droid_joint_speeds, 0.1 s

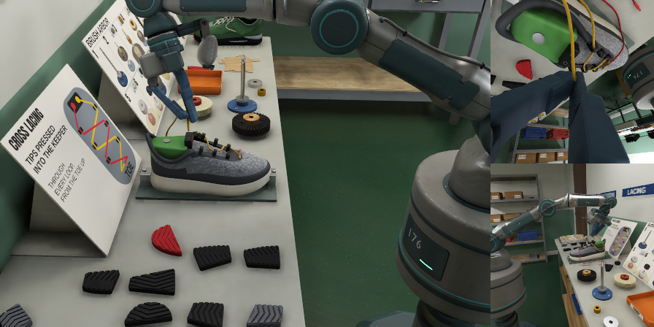R joints 28 58 35 17 108 -113, 641 -246 1025, -19 42 -89, -98 -1 21, 0. Torso joints 118. Base. Camera 849 650 1502, -29 -79 -54, -94 34 2

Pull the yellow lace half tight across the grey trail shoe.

[0.00, 0.01, -0.02, 0.00, 0.01, 0.00, 1.00, 0.000, 0.000, 0.000, 0.00]
